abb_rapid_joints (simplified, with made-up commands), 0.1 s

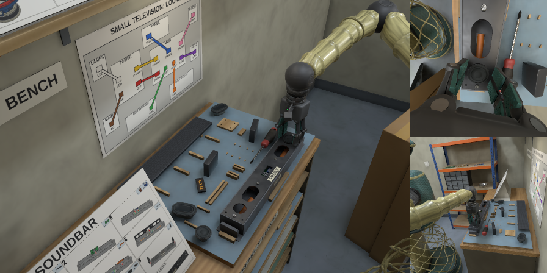R joints 122 71 58 132 97 82 2, 535 -319 94, 0 0 -100, 83 -56 -1, 54. Torso joints 570. Base. Camera 631 727 897, 15 -77 -62, -98 -18 -1
MoveAbsJ [121.5,70.8,58.3,131.7,96.7,82.1,1.6], v10, fine, tool0;
g_MoveTo 53.9;
Set_torso [570.2];
Set_base [0.0,0.0,0.0];

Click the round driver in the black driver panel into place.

MoveAbsJ [121.9,70.8,58.5,131.7,97.2,82.5,1.5], v50, fine, tool0;
Set_base [0.1,0.0,0.0];
